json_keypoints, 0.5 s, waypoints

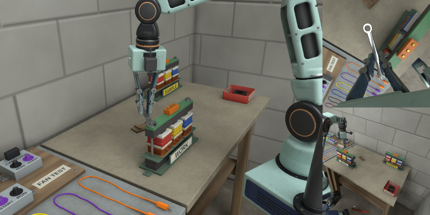R 380 305 172, 4 4 -100, -31 -95 -5, 13. Base. Camera -319 717 530, 76 -51 -40, -56 -83 0
{"arm": {"points": [374.4, 299.9, 291.9, 384.6, 320.2, 173.0, 374.6, 289.2, 171.3]}, "base": [0.0, 0.0, 0.000]}

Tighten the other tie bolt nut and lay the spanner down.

{"arm": {"points": [394.8, 311.8, 292.1, 399.3, 321.2, 172.2, 393.2, 301.9, 172.1]}, "base": [0.4, 0.0, 0.000]}
